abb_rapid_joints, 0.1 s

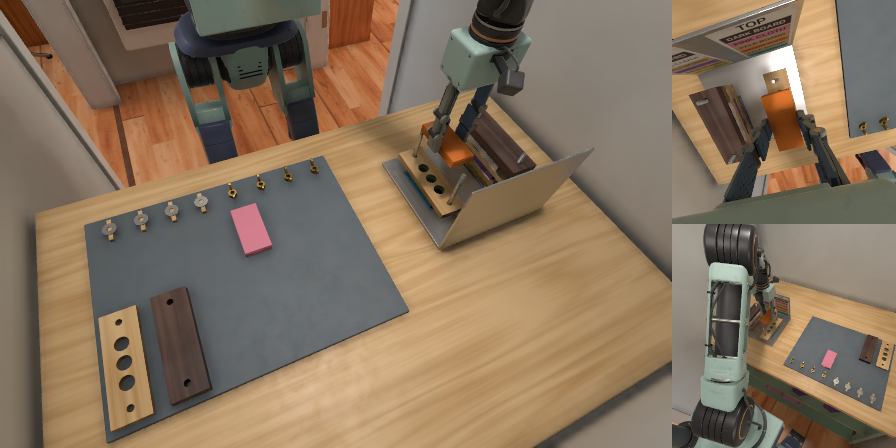R joints -15 40 14 92 -12 49 34, 521 229 156, 0 0 -100, -1 -100 0, 44. Torso joints 411. Base. Camera 862 -169 605, -47 26 -84, 41 91 5
MoveAbsJ [-15.1,40.3,14.1,91.7,-12.2,49.3,34.4], vmax, fine, tool0;
g_MoveTo 44.1;
Set_torso [410.7];
Set_base [0.0,0.0,0.0];

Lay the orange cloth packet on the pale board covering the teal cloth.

MoveAbsJ [-14.3,42.2,15.3,92.0,-14.2,47.5,35.9], vmax, fine, tool0;
g_MoveTo 36.7;
Set_base [0.0,-0.1,0.0];
